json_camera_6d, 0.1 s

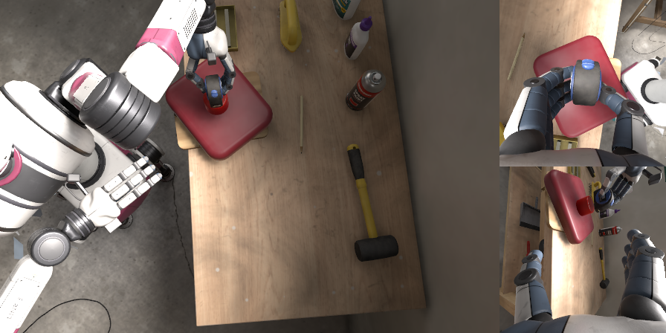R -254 25 837, 64 -58 51, 48 -22 -85, 126, tips 0 -75 145, 23 74 147, 0 74 147, -23 74 147. L -86 -201 885, 10 69 72, -98 18 -3, 27, tips 0 26 145, 23 -18 147, 0 -19 147, -23 -19 147. Camera 1009, 0 -16 -99
{"right": {"position": [-0.254, 0.025, 0.837], "rotation": [-0.601, -0.787, -0.138, 0.479, -0.217, -0.851], "gripper": 0.126, "thumb": [0.000, -0.075, 0.145], "index": [0.023, 0.074, 0.147], "middle": [0.000, 0.074, 0.147], "ring": [-0.023, 0.074, 0.147]}, "left": {"position": [-0.086, -0.201, 0.885], "rotation": [0.151, 0.706, -0.692, -0.984, 0.176, -0.035], "gripper": 0.027, "thumb": [0.000, 0.026, 0.145], "index": [0.023, -0.018, 0.147], "middle": [0.000, -0.019, 0.147], "ring": [-0.023, -0.019, 0.147]}}

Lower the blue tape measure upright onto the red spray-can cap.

{"right": {"position": [-0.253, 0.025, 0.838], "rotation": [-0.600, -0.788, -0.138, 0.479, -0.216, -0.851], "gripper": 0.126, "thumb": [0.000, -0.075, 0.146], "index": [0.023, 0.074, 0.147], "middle": [0.000, 0.074, 0.147], "ring": [-0.023, 0.074, 0.147]}, "left": {"position": [-0.086, -0.199, 0.898], "rotation": [0.152, 0.705, -0.693, -0.984, 0.176, -0.036], "gripper": 0.012, "thumb": [0.000, 0.015, 0.141], "index": [0.023, -0.012, 0.145], "middle": [0.000, -0.012, 0.145], "ring": [-0.023, -0.011, 0.144]}}
